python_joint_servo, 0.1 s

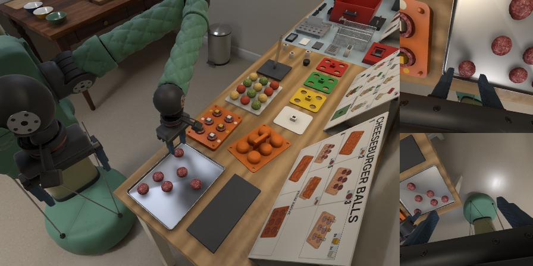R joints 116 22 -86 102 -64 98 -97, 637 78 1139, 0 0 -100, 0 -100 0, 110. L joints -31 110 35 134 103 -80 64, 535 377 908, 1 1 -100, 20 -98 0, 46. Torso joints 490. Base. Camera 1010 108 1579, -52 41 -75, 65 76 -4
right.servo_j([2.027, 0.384, -1.503, 1.781, -1.109, 1.705, -1.698])
right.gripper.move(0.110)
left.servo_j([-0.537, 1.912, 0.608, 2.330, 1.798, -1.402, 1.126])
left.gripper.move(0.046)
torso.move(0.490)
base.move(0.000, 0.000, 0.000)

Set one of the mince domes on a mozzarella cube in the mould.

left.servo_j([-0.555, 1.917, 0.601, 2.327, 1.793, -1.384, 1.124])
